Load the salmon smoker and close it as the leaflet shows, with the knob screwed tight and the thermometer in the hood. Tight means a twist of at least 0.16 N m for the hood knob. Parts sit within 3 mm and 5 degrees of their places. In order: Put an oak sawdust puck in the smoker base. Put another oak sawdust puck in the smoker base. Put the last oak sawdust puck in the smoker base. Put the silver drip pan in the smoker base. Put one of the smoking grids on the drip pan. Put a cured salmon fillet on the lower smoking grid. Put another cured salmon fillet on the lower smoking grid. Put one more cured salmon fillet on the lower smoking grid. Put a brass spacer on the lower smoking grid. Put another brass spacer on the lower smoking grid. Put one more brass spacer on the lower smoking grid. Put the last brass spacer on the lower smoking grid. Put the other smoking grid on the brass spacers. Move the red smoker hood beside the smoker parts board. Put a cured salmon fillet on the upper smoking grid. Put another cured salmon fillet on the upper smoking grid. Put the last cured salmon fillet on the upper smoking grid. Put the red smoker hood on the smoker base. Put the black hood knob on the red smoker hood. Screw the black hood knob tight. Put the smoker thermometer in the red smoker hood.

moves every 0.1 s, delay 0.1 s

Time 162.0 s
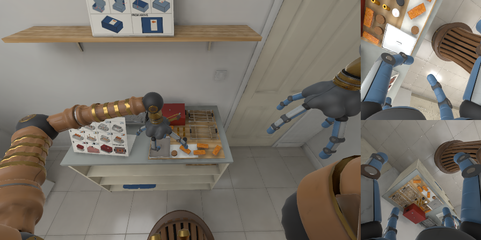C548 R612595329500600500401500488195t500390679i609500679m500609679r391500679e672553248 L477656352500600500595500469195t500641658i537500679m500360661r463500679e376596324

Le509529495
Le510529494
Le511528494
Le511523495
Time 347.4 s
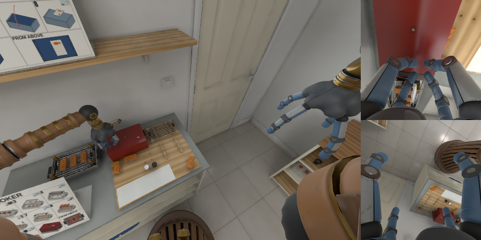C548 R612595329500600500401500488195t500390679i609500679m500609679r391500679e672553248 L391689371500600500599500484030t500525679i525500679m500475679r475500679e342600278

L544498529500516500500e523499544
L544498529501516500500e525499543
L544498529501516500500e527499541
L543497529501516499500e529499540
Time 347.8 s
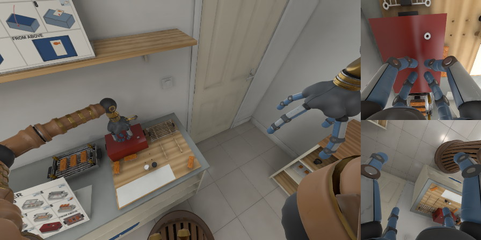C548 R612595329500600500401500488195t500390679i609500679m500609679r391500679e672553248 L410689384500600500592500461030t500525679i524500679m500475679r475500679e351599297

L544497528501516499500e532498540
L543497528501516500500e534498538
L543497529501516500500e537498537
L543498529501516500500e539498535
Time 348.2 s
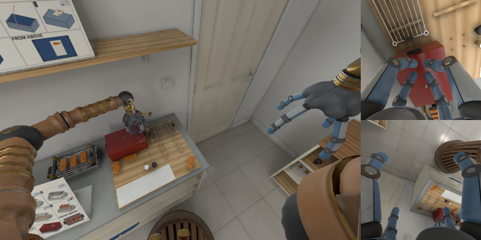C548 R612595328500600500401500488195t500390679i609500679m500609679r391500679e672553248 L430688398500600499579500439030t500525679i524500679m500475679r475500679e365598314

L543498528501515500500e541498533
L544498528501515499500e543497531
L543499529501516499500e546499529
L541503527501516500500e549500527
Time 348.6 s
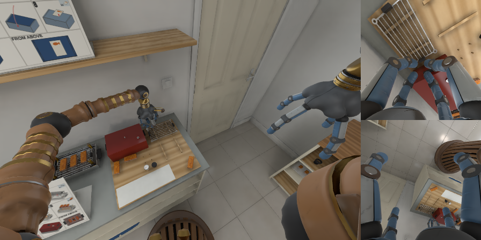C548 R612595328500600500401500488195t500390679i609500679m500609679r391500679e672553247 L450687411500600499562499421030t500525679i524500679m500475679r475500679e383596329

L535516522501513500500e547506521
L527526517501510500500
L514528509502506500500
L504523503
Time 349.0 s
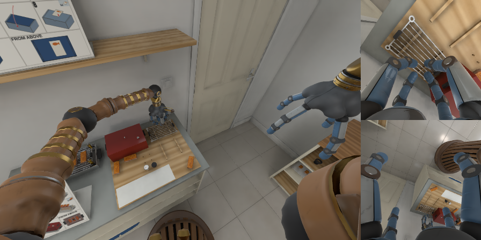C548 R611595328500600500401500488195t500390679i609500679m500609679r391500679e671553247 L465697421500600499545499411030t500525679i525500679m500475679r475500679e405600339

L498513499
hold
hold
hold
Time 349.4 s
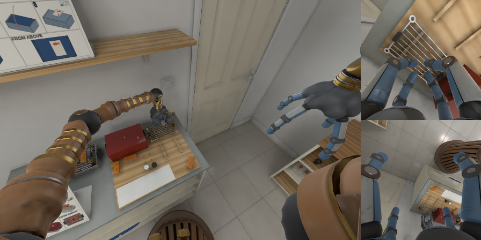C548 R612595328500600500401500488195t500390679i609500679m500609679r391500679e672553247 L465700421500600500546500411030t500525679i525500679m500475679r475500679e406602338

hold
hold
hold
hold
hold
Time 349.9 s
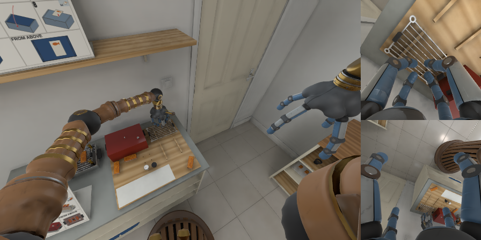C548 R612595328500600500401500488195t500390679i609500679m500609679r391500679e672553247 L465700421500600500546500411030t500525679i525500679m500475679r475500679e406602338

Lt500510498i507500500m500493500r493500500
Lt500514501i508500500r491500501
L499499499t500516501i516500505m500493499r484500505
Lt500520503i516500505m500491500r484500505
